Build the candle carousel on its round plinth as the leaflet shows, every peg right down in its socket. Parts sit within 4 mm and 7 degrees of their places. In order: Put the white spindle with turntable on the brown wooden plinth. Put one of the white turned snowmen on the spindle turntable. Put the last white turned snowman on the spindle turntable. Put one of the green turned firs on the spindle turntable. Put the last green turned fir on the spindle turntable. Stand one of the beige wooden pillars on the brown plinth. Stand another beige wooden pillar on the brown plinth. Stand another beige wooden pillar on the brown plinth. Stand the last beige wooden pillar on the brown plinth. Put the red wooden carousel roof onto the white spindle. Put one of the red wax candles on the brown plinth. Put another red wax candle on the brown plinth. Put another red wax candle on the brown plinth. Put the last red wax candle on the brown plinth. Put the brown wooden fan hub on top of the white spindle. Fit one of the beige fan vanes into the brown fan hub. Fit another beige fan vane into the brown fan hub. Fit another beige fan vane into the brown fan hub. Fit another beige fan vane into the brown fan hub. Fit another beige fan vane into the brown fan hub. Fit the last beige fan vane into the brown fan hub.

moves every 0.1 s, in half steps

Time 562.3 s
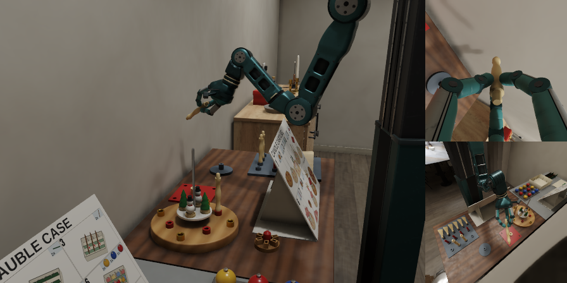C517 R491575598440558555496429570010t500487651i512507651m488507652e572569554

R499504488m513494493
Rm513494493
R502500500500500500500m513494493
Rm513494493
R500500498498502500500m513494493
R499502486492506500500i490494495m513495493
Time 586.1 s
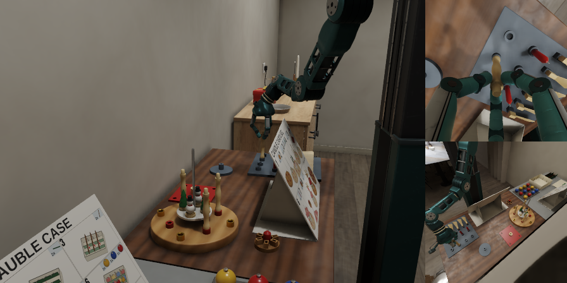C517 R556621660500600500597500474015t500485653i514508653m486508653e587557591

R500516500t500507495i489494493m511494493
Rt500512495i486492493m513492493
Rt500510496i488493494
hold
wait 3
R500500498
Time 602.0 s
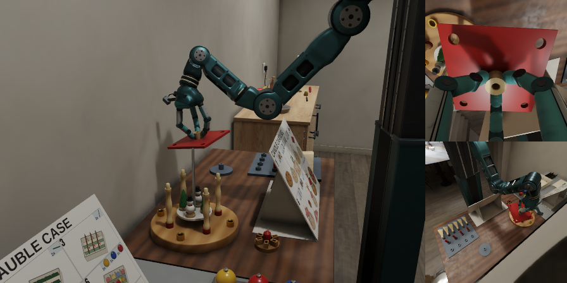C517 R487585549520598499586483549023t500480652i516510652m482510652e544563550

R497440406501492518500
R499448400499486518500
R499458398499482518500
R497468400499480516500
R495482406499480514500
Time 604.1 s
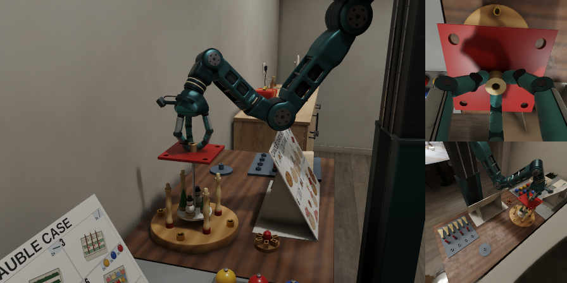C517 R485586513499600501570500571023t500480652i517510652m482510652e550567533

R502560500i475484484m525485484
R502562500i475484484m525485484
R500558500i475484484m525485484
R500548500i475484484m525484484
R500538500i475484484m525484484
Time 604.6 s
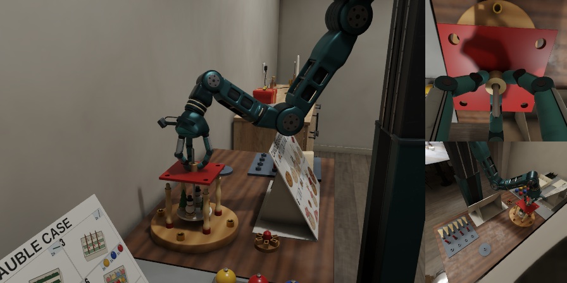C517 R485601513500600501570499571023t500480652i517510652m482510652e556571534

R500528500i475484484m525484484
R500524500i475484484m525484484
R502522500i475484484m525484484
R500520500i475484484m525484484
Ri475484484m524484484
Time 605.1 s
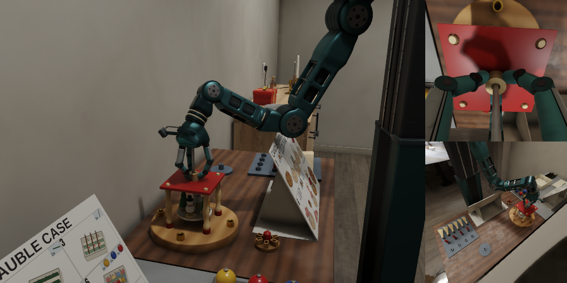C517 R485608513499600501570500571023t500480652i517510652m482510652e559573534

Ri475484484m524484484
Ri475484484m524484484
Ri475484484m525484484
R502502500t500517492i480487489m519488489
Rt500506498i493495497m507496497
Rt500499500i501500500m499500500
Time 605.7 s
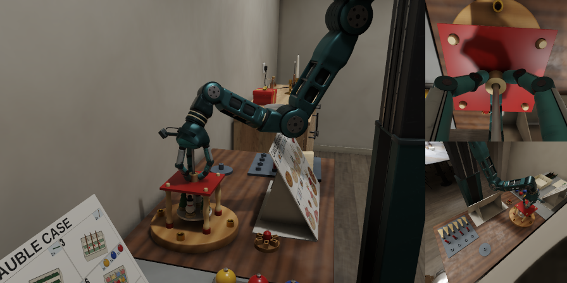C517 R485608513499600501570500571025t500479653i517510653m481511652e559573534

R500502500t500499500
Rt500498500i501501500m499501500
Ri501501500m498501500
Rt500495500i506503500m495503500
Rt500493499i508505499m493504500
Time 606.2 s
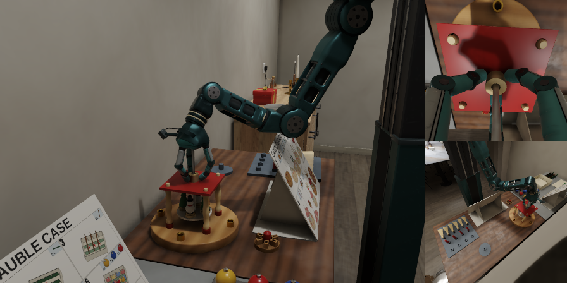C517 R485608513499600501570500571034t500475653i521512653m477513652e559573534

Ri506504499m496503500
Rt500497500
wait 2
R500498500
hold
R500494500
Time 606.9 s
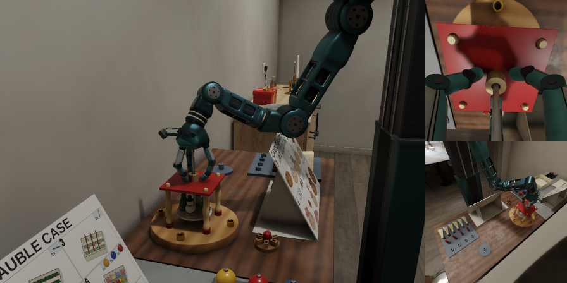C517 R485608513499600501570500571043t500470652i526515652m474515652e559573534

R500482502
R500466500
R498450500
R498442500
R500438500
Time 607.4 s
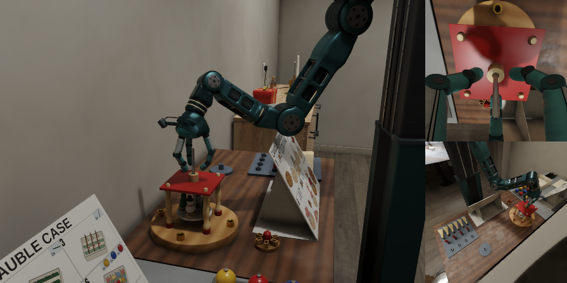C517 R485598513499600501570500571043t500470652i526515652m474515652e556571534

R500438500
R500438500
R500440504500500498500
R501446530500506494500
R503456560502514492500
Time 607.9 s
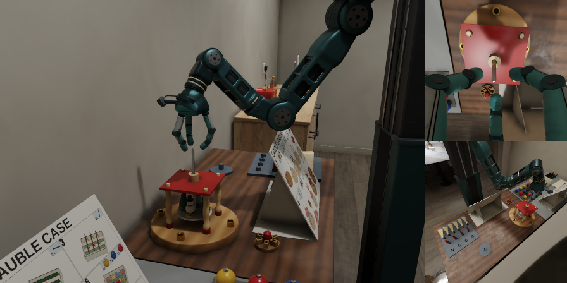C517 R485584514499600501571500571043t500470652i526515652m474515652e549566534

R504478590504520490500
R507500608503522488500
R512512616503522488500
R516516615504520490500
R519520613504518490500
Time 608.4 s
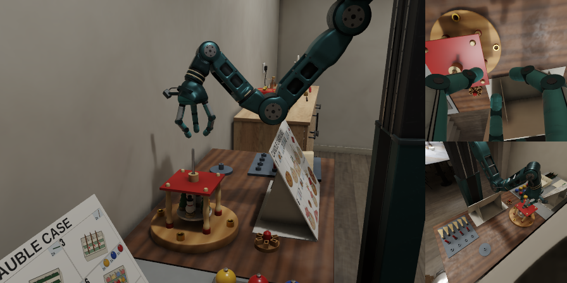C517 R487582539509600502582491557043t500470652i526515652m474515652e547565545

R521522611504518490500
R525522611504516492500
R531522611504516494500
R537524610504514494500
R541526608504512492500
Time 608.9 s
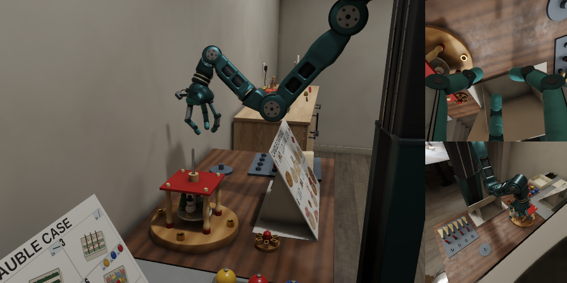C517 R495588571517598503589483543043t500470652i526515652m474515652e551566558

R545524604502510494500
R549524602502510494500
R555526599502508496500
R559528597504506496500
R563528593504504496500
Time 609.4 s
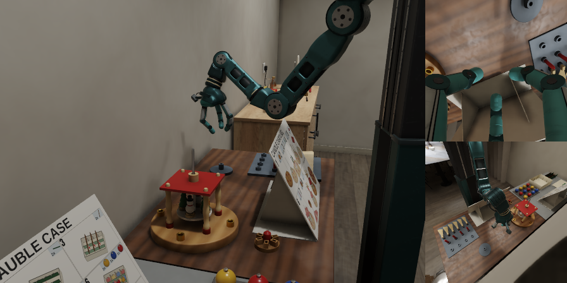C517 R508595597522597502591478535043t500470652i526515652m474515652e558567569

R566528591502504496500
R572530587502502498500
R574530585
R578532578502498500500
R582534574502498500500
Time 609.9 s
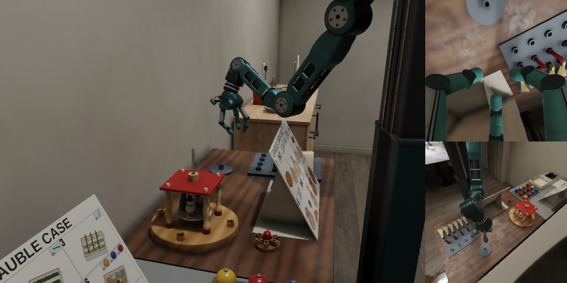C517 R524602618524597503591477534043t500470652i526515652m474515652e568568577

R587538568502496502500
R589540564502492504500
R593542558502490504500
R595546552502490506500
R592550542504488508500
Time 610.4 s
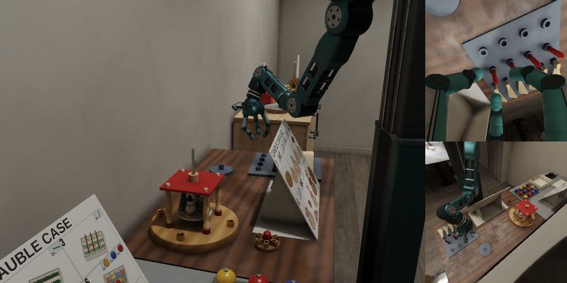C517 R550613636520598505590480539043t500470652i526515652m474515652e580570582

R586550530504486510500
R573546519502486508500
R559540509502488508500
R540530504502490506500
R524522501502494504500
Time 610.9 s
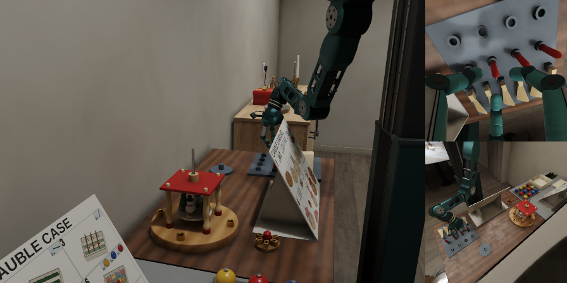C517 R567625641511599509586486549043t500470652i526515652m474515652e590572580

R512512499
hold
R502500500
R500500500500498500500
hold
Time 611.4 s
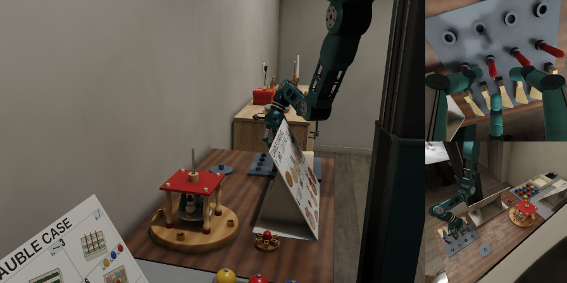C517 R568626641510599510585486550043t500470652i526515652m474515652e591573580

R500500500500500500500
R500502500t500503500i498499500m502499500
R500510500t500508500i493496500m507496500
R500522498t500512500i490494500m510494500
R502534498t500512500i490494500m510494500
R502540498t500512500i490494500m510494500
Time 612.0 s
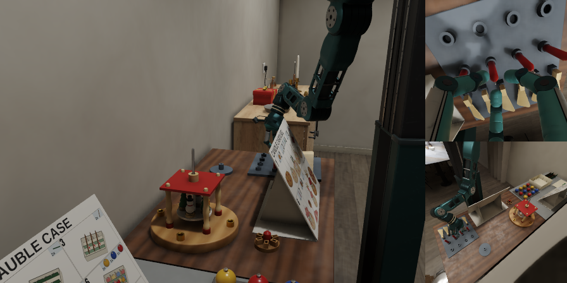C517 R569630641510599510585486550023t500481653i518510652m483510652e591573579

R502534498500502502500t500505500i494497500m504498500
R500522498t500504500i496497500m504497500
R500512500t500502499i498499499m502499499
Rt500505498i495497497m506496497
Rt500508496i491495494m510494494
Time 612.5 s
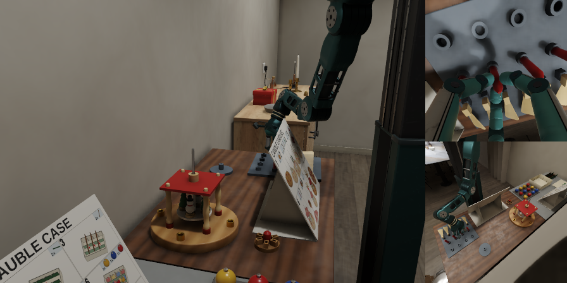C517 R569636641510599510586487549011t500488653i513507653m487507653e591573579

Rt500508496i489494494m511493494
hold
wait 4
R500496500
R500484500
R500468502
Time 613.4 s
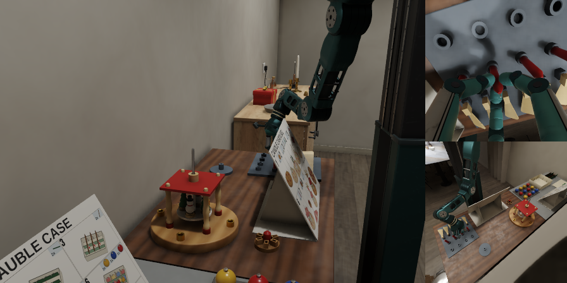C517 R569635641510599510586487549009t500489652i512507652m488507652e591573579

R494450510506502502500
R487436523510506502500
R473422529514508503500
R462412536516508503500
R451408532518506503500
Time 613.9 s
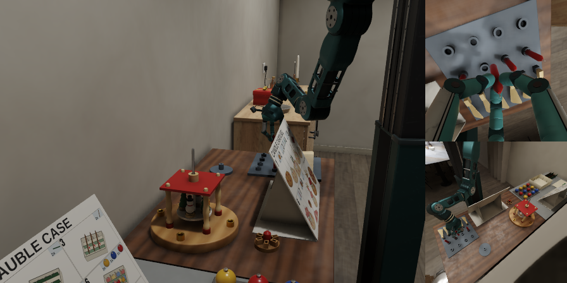C517 R565619646508598517588485545009t500489652i512507652m488507652e589572581

R443408527516504505500
R437412517514502505500
R430414509512500505500
R424418500512500505500
R420422494510500506500
